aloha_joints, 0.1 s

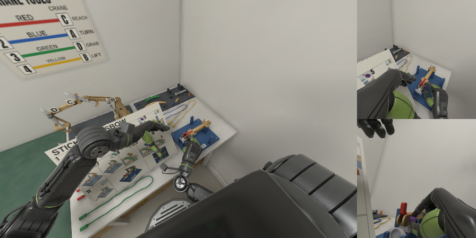R joints -15 12 -36 103 -101 -83 126, 382 -226 77, 84 -40 -37, 7 -58 81, 3, tips 16 33 124, 16 57 126, 7 45 63, -10 43 56, -22 41 51. L joints 41 23 -49 127 55 -72 60, 336 -79 225, -35 -58 -74, -86 51 1, 96, tips 15 12 123, 21 -106 124, 4 -106 125, -13 -107 122, -28 -104 102. Torso joints 458. Base. Head -24 49. Camera 92 -32 624, 60 -27 -75, -41 -91 0
[0.714, 0.407, -0.857, 2.210, 0.961, -1.251, 1.043, 1.00, 0.015, 0.012, 0.123, 0.021, -0.106, 0.124, 0.004, -0.106, 0.125, -0.013, -0.107, 0.122, -0.028, -0.104, 0.102, -0.262, 0.213, -0.633, 1.800, -1.769, -1.444, 2.193, 0.03, 0.016, 0.033, 0.124, 0.016, 0.057, 0.126, 0.007, 0.045, 0.063, -0.010, 0.043, 0.056, -0.022, 0.041, 0.051, 0.458, 0.000, 0.000, 0.000, -0.421, 0.850]

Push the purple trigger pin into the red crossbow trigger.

[0.714, 0.407, -0.857, 2.210, 0.961, -1.251, 1.043, 1.00, 0.015, 0.012, 0.123, 0.021, -0.106, 0.124, 0.004, -0.106, 0.125, -0.013, -0.107, 0.122, -0.028, -0.104, 0.102, -0.263, 0.213, -0.633, 1.799, -1.768, -1.444, 2.193, 0.10, 0.016, 0.027, 0.124, 0.016, 0.061, 0.125, 0.007, 0.045, 0.063, -0.010, 0.043, 0.055, -0.021, 0.041, 0.051, 0.458, 0.000, 0.000, 0.000, -0.421, 0.850]
